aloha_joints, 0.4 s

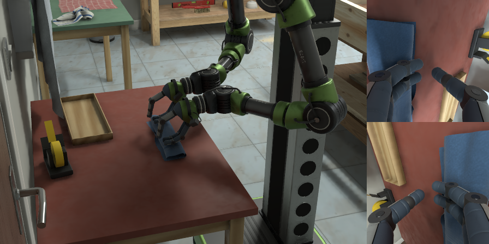R joints -53 -30 119 -84 -53 -93, 401 -72 813, 71 0 -71, -71 0 -71, 12, tips 0 -14 145, 12 15 147, -12 16 147. L joints -50 -32 120 -85 -51 -92, 400 87 813, 70 0 -71, 71 0 70, 13, tips 0 14 146, 12 -16 147, -12 -16 148. Torso joints 565. Base. Camera 704 1566 1650, -22 -86 -46, -97 25 -1
[-0.880, -0.558, 2.102, -1.478, -0.883, -1.610, 0.11, 0.000, 0.014, 0.146, 0.012, -0.016, 0.147, -0.012, -0.016, 0.148, -0.921, -0.526, 2.083, -1.469, -0.922, -1.619, 0.09, 0.000, -0.014, 0.145, 0.012, 0.015, 0.147, -0.012, 0.016, 0.147, 0.565, 0.000, 0.000, 0.000]

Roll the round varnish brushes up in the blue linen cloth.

[-1.002, -0.591, 2.068, -1.526, -1.000, -1.517, 0.08, 0.000, 0.015, 0.145, 0.012, -0.013, 0.146, -0.012, -0.014, 0.147, -1.037, -0.557, 2.052, -1.515, -1.032, -1.532, 0.08, 0.000, -0.014, 0.146, 0.012, 0.014, 0.146, -0.012, 0.013, 0.146, 0.565, 0.000, 0.000, 0.000]
